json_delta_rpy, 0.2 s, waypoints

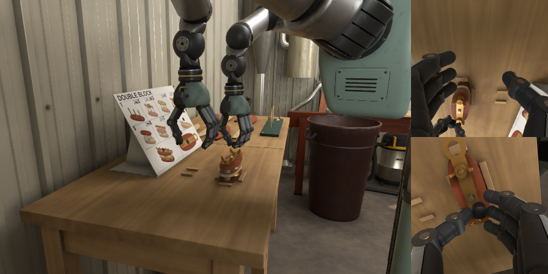R 393 15 122, -4 1 -100, -100 2 4, 16, tips 0 -17 144, 23 14 146, 0 16 147, -23 12 146. L 408 222 172, -3 -1 -100, 97 23 -3, 60, tips 0 39 145, 23 -38 147, 0 -38 146, -23 -38 147. Base. Camera -8 820 361, 52 -82 -24, -85 -53 0

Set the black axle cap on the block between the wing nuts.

{"right": {"position": {"x": 5.9, "y": -0.4, "z": -9.1}, "rotation": {"roll": 0.2, "pitch": 1.1, "yaw": -0.5}, "grip": 0.01, "thumb": {"thumb_x": 0.0, "thumb_y": 2.7, "thumb_z": -0.9}, "index": {"index_x": 0.0, "index_y": -0.1, "index_z": 0.0}, "middle": {"middle_x": 0.0, "middle_y": -5.2, "middle_z": -1.9}, "ring": {"ring_x": 0.0, "ring_y": 0.3, "ring_z": -0.3}}, "left": {"position": {"x": 0.0, "y": 0.2, "z": -0.1}, "grip": 0.48, "thumb": {"thumb_x": 0.0, "thumb_y": -0.1, "thumb_z": 0.0}, "index": {"index_x": 0.0, "index_y": -0.8, "index_z": -0.2}, "middle": {"middle_x": 0.0, "middle_y": -0.4, "middle_z": -0.2}, "ring": {"ring_x": 0.0, "ring_y": -0.3, "ring_z": 0.0}}, "base": {"forward": -0.1, "left": 0.0, "turn_left": 0.0}}
